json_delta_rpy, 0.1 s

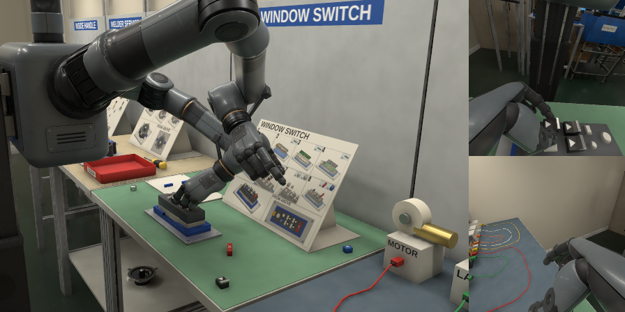R 397 -377 245, 44 -46 -77, -71 -70 1, 45, tips 17 4 124, 27 88 125, 6 44 75, -13 40 66. L 357 -36 86, -6 67 -74, 96 24 15, 7, tips 17 -30 123, 25 -62 125, 6 -45 63, -14 -43 56. Base. Camera -178 -1046 521, 55 79 -26, 82 -57 2

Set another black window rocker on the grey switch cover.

{"left": {"grip": 0.09, "thumb": {"thumb_x": 0.0, "thumb_y": 1.0, "thumb_z": 0.0}, "index": {"index_x": 0.1, "index_y": -1.1, "index_z": 0.2}}}
